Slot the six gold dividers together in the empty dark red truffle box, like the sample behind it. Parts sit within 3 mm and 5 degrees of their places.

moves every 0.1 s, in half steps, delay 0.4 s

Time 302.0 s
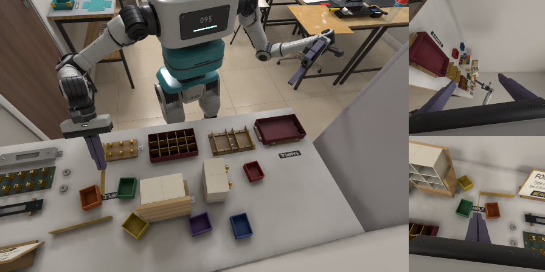C557 R425655322512584447403500477001e377629414 L602624418436512424501401484128e592657503

R600508557516478484500
R600506557516474482500
R601506558514474480500
R602504556514472480500
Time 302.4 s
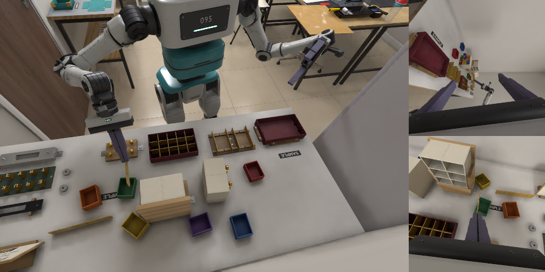C557 R443657332520586452405505470001e378627411 L602624417436512424501401484128e592657503

R604502555512472479500
R603502552511472478500
R604500550510470480500
R606498548507470480500
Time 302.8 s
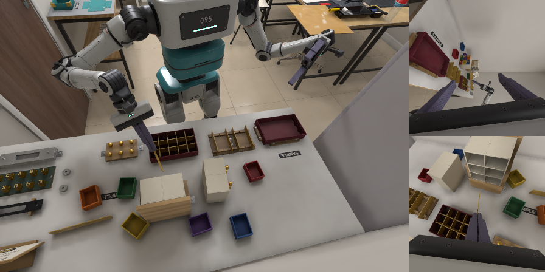C557 R466659344538587467413521454001e379625405 L602624417436512424501401484128e592657503

R604498547502470480500
R602498546501470481500
R603496542497470483500
R604496540495472487500
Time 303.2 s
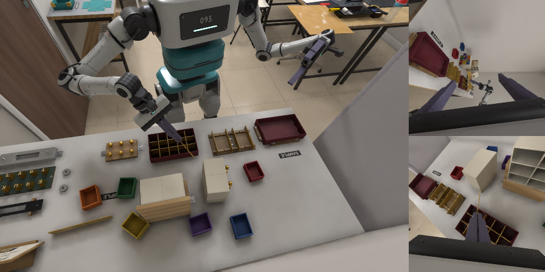C557 R488659356555582484429536439001e386629397 L602624418436512424500401484128e592657503

R604496537492472487500
R602496536488470489500
R602498533486472492500
R601498531485472497500e598518477
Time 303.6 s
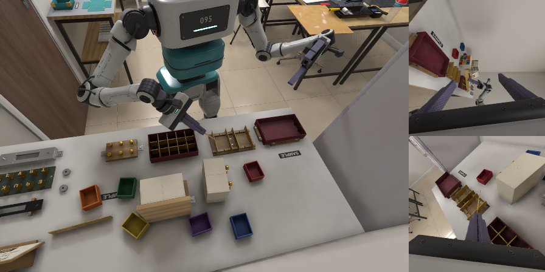C557 R508659364566575496447543427001e400640391 L602624417436512424500401484128e592657503

R599500529483472500500e602508477
R601500528480472500500e602498477
R600500525479472502500
R599502524479474505500
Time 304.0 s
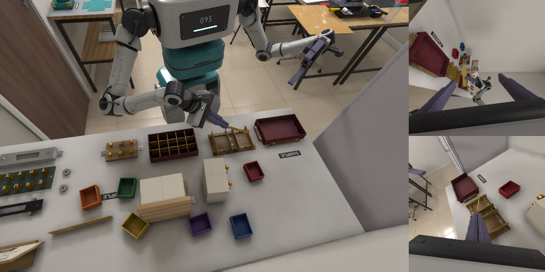C557 R532658373571570506468540414001e419646385 L602624417436512424500401484128e592657503

R599504524480474508500
R600506522480476508500
R598508521481476509500
R597512523483478510500
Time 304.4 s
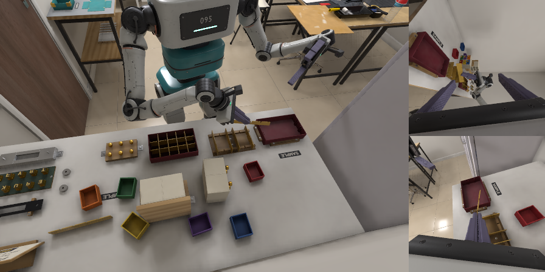C557 R557658380568573512491524403001e443646380 L602624417436512424501401484128e592657503

R594516523483480510500
R586520524484482508500
R564520521491488506500
R540520514495494504500
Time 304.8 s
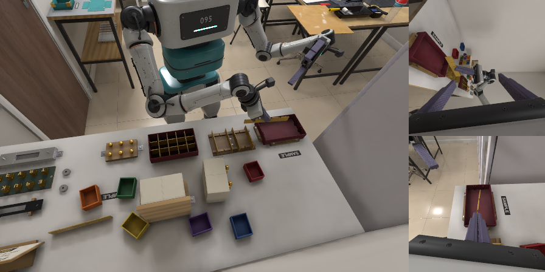C557 R579660385559579514509510401001e467637378 L602624417436512424500401484128e592657503

R518516506e517504517
R504510501
hold
R500502497
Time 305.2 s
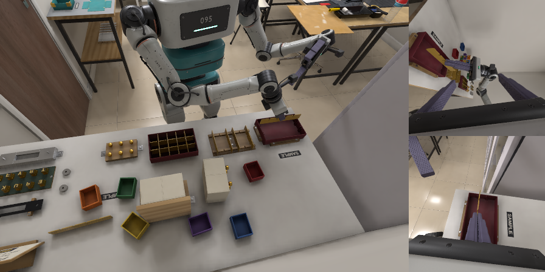C557 R596664390552584513521502402001e487628383 L602624418436512424501401484128e592657503

hold
hold
hold
R500502500
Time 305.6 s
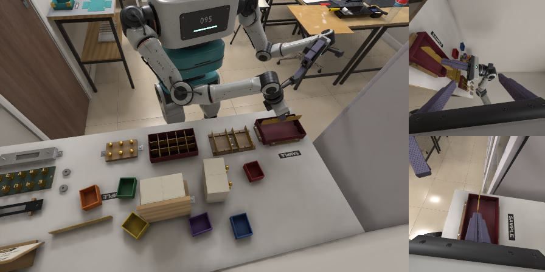C557 R597666391552584512522501402001e489628385 L602624417436512424501401484128e592657503

R497506500498500499500
R497510500
R499510502
R500510503
R500510500
R500510500
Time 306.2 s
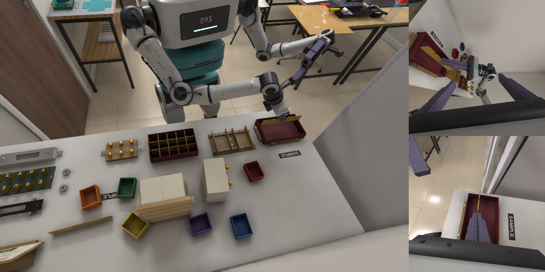C557 R597667391553584512521500402001e489629385 L602624418436512424501401484128e592657503

R500510500
R500510500
R500510500
R500510500
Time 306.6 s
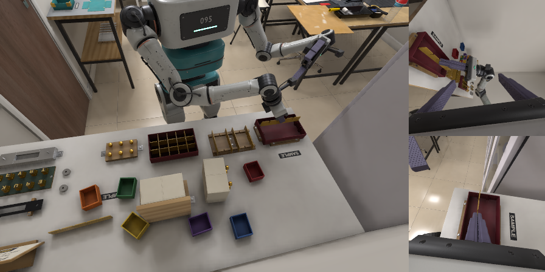C557 R597669391553584512521500402001e488630386 L602624418436512424501401484128e592657503

R500510500
R500510500
R500510500
R500512500
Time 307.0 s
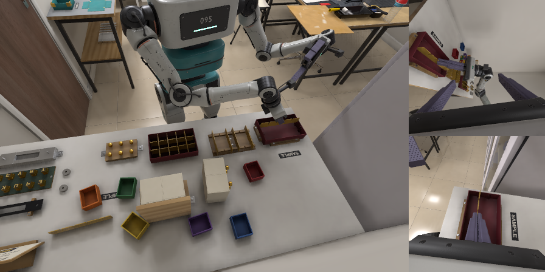C557 R597671391553584512521500402001e488631386 L602624418436512424501401484128e592657503

R500512500
R500510500
R500510500
R500510500
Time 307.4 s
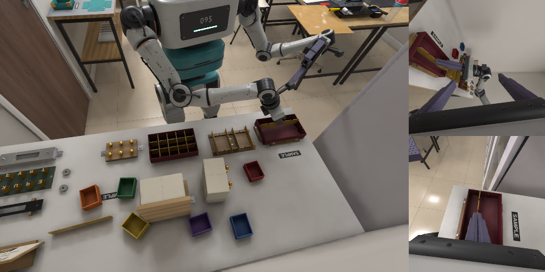C557 R597673391553584512521500402001e487632386 L602624418436512424501401484128e592657503

R500510500
R500506500
R500506500
hold
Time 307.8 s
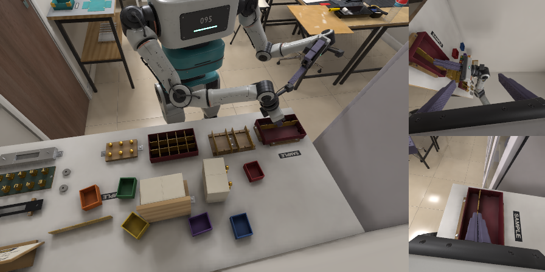C557 R597676391553584512521500402001e487632387 L602624418436512424501401484128e592657503

hold
R500500500
hold
hold
hold
R500500500500500500525
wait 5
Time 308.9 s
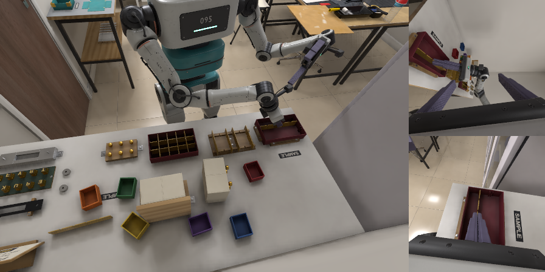C557 R597677391553584512521500402001e487633387 L602624418436512424501401484128e592657503

R500494500
R500478500
R492456497500506500500
R479432492502516501500
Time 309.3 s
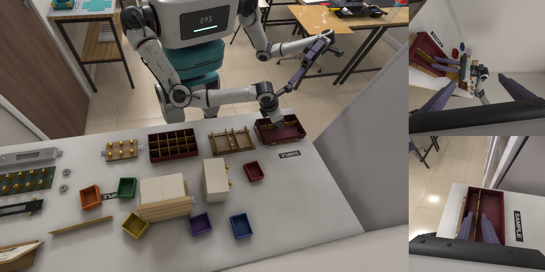C557 R597677391553584512521500402026e487633387 L602624417436512424501401484128e592657503

R462418485502524501500
R443416476502528501500
R431424470503530502500e462496470
R423434467503532502500
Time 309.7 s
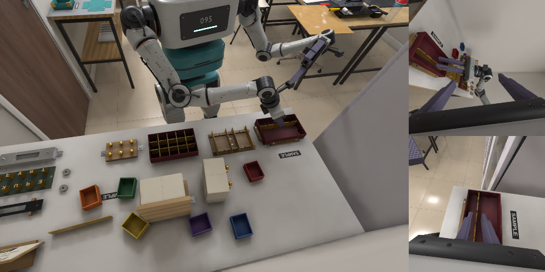C557 R595670391553584510518500402026e487631385 L602624418436512424501401484128e592657503

R418444463503534502500
R411450459503536502500
R410456458503536502500
R411462456503536502500e446480469
